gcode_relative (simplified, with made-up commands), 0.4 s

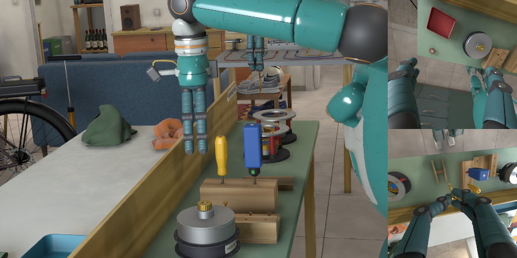R 356 -170 351, 4 16 -99, 22 96 17, 0, tips 0 -6 146, 12 7 147, -12 5 146. L 477 402 330, -1 0 -100, 0 -100 0, 126, tips 0 75 145, 12 -74 147, -12 -74 147. Base. Camera 385 1495 637, 9 -96 -26, -100 -7 -7

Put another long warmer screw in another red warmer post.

T1 G91 G1 X-1.8 Y-83.8 Z-8.0 A0.3 B-0.1 C-10.0 S0.0
